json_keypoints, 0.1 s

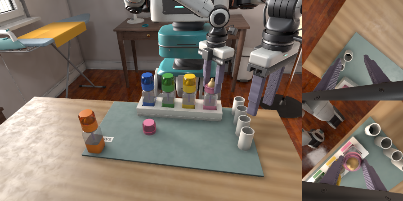R 332 113 143, 0 0 -100, 78 62 0, 52. L 540 230 211, 0 0 -100, 73 -68 0, 64. Base. Camera 1050 57 558, -80 -21 -56, -21 98 -7
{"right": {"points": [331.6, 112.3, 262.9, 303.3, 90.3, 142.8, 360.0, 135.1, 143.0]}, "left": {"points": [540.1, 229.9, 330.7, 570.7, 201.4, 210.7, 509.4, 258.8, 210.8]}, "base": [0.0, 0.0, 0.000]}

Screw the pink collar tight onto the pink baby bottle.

{"right": {"points": [331.6, 112.0, 262.9, 298.2, 86.1, 142.7, 365.2, 138.9, 143.0]}, "left": {"points": [540.2, 229.6, 330.8, 570.8, 201.2, 210.7, 509.5, 258.7, 210.9]}}
